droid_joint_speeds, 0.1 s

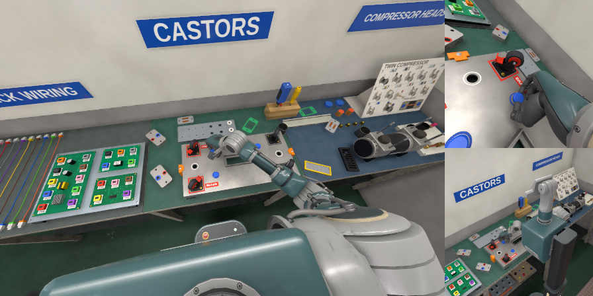R joints 15 29 -39 104 30 -57 15, 486 -22 52, -4 12 -99, 87 49 3, 10, tips 17 28 106, 18 63 108, 7 43 68, -10 41 61, -22 40 55. Torso joints 793. Base. Head -10 60. Camera 128 -5 717, 49 -9 -87, -17 -98 1

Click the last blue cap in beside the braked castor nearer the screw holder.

[0.25, -0.09, -0.11, -0.11, 0.09, -0.50, 0.01, 0.92, 0.000, 0.000, 0.000, 0.000, 0.000, 0.000, 0.000, 0.000, 0.000, 0.000, 0.000, 0.000, 0.000, 0.000, 0.000, 0.000, 0.000, 0.000, 0.00, 0.00, 0.00]
